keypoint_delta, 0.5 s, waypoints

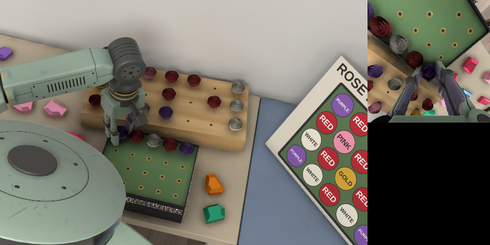R 7 1165 839, 0 100 0, -83 1 -56, 31. Base. Camera 1261, 11 79 60, 99 -13 0

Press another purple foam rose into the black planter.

R501502501507500504489500492 B500500500
